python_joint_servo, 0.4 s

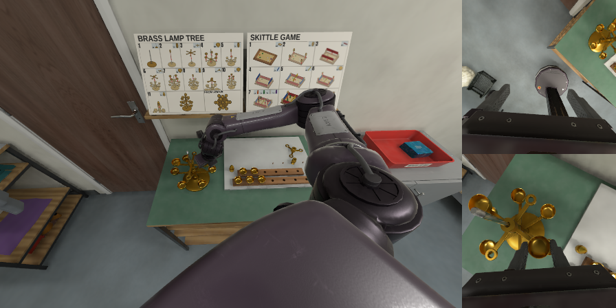R joints 78 55 -99 105 -56 -29 134, 532 -231 162, 41 -1 -91, -2 -100 0, 40. L joints 162 38 -136 111 -81 49 144, 416 232 502, 0 0 -100, 0 -100 0, 110. Torso joints 846. Base. Head -39 50. Camera 116 -48 753, 50 -40 -77, -62 -78 0
right.servo_j([1.368, 0.955, -1.724, 1.828, -0.980, -0.507, 2.336])
right.gripper.move(0.040)
left.servo_j([2.820, 0.663, -2.376, 1.935, -1.414, 0.864, 2.513])
left.gripper.move(0.110)
torso.move(0.846)
base.move(0.000, 0.000, 0.000)
head.move(-0.674, 0.872)

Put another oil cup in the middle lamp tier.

right.servo_j([1.370, 0.956, -1.723, 1.830, -0.983, -0.507, 2.337])
right.gripper.move(0.052)
